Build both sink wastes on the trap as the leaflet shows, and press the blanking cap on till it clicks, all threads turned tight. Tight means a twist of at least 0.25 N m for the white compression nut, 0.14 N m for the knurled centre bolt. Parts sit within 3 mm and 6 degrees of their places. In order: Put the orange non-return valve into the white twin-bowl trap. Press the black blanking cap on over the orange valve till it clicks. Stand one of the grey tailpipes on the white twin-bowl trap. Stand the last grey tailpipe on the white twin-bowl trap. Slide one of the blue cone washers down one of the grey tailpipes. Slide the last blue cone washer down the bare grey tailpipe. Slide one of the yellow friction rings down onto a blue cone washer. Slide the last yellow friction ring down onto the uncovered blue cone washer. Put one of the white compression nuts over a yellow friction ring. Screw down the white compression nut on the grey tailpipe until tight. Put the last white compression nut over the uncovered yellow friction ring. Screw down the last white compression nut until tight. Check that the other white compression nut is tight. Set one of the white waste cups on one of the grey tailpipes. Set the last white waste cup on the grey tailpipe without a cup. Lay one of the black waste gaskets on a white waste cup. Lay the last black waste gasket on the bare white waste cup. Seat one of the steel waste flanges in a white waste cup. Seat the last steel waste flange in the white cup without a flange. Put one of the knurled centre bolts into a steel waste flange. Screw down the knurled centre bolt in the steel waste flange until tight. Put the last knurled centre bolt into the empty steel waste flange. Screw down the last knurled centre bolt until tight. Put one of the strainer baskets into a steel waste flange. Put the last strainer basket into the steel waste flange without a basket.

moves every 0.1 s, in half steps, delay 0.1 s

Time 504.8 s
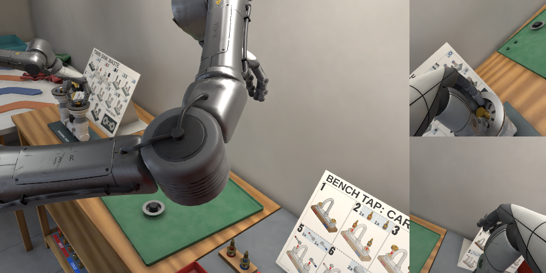C531 R520586444500600500589500545104t509490633i525612635m507613635r489613631e496565350 L386661581499600499416499446022t515469634i525430635m507430635r489457571e283597535

L502498496503406499500t501496500i500504500m500505500
L502498496503424499500
L499500497503452499500t501497500i500504500m500505500
L498500499502476501500t500501500i500504500m500505500
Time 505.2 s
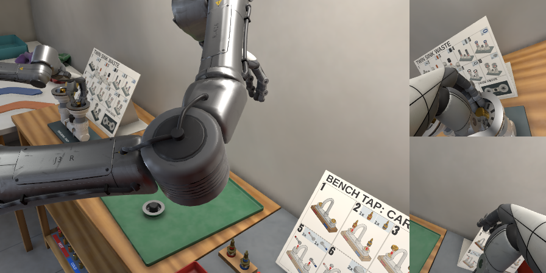C531 R520587444500600500589500545104t509490633i525612635m507613635r489613631e496565350 L386661581501600500461500408016t516466634i525433635m507434635r489457571e287612536

Lt500501500i500504500m499500500
L497498496501502503500i500505500m500499500
L500498496500510500500i500505500
L500498496500518500500t500496499i500501499m500503499
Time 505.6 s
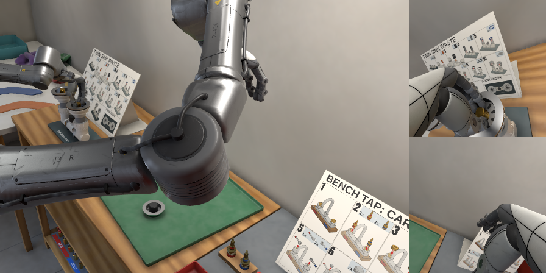C531 R520586444500600500589500545104t509490633i525612635m507613635r489613631e496565350 L386661581500600500466500406015t516467634i526437636m507435636r489457571e289614537

L497498496500538500500t501492498i499502498m500506498r500500497
L497496496500560500500t501493498m500505498
L496498498500582500500t500493498i499503499m500505498r500500497
L496498498500598500500t500492498i499504499r500500497
